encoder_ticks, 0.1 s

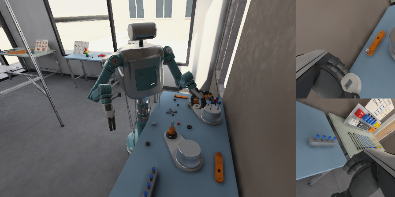R joints 14 41 6 119 32 -92 24, 450 -395 253, 0 0 -100, 98 -20 0, 59, tips 15 10 124, 21 84 125, 4 84 126. L joints 37 12 -24 105 -4 -103 42, 538 201 249, 3 2 -100, -92 -38 -4, 46, tips 15 -13 124, 21 -74 125, 4 -74 125. Torso joints 399. Base. Camera 1154 -484 852, -77 37 -53, 45 89 -3
2206,2517,2116,3407,2416,1003,2323,59,15,10,124,21,84,125,4,84,126,2471,2181,1772,3238,2001,879,2521,46,15,-13,124,21,-74,125,4,-74,125,399,0,0,2048

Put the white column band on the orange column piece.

2205,2516,2116,3406,2416,1005,2322,59,15,9,124,21,83,125,4,84,126,2525,2167,1648,3208,2020,851,2639,31,16,-24,123,20,-67,124,4,-70,124,400,0,0,2048
